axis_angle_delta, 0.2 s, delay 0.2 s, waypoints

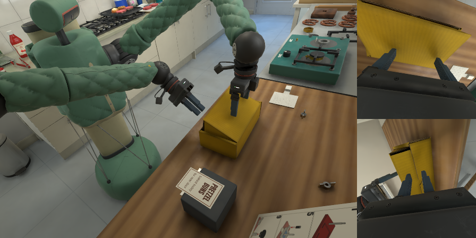R 687 258 928, 76 24 -60, -58 -18 -80, 26. L 788 367 947, -5 -2 -100, -30 95 0, 100. Base. Camera 1136 -98 1402, -65 38 -66, 60 78 -15

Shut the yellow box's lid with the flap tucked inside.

right position: 2.1 -4.9 0.2; rotation: 0.27 -0.96 -0.11 4.7
left position: -2.5 -0.8 0.0; rotation: -0.14 0.96 -0.26 1.0
base: -0.1 0.0 0.0
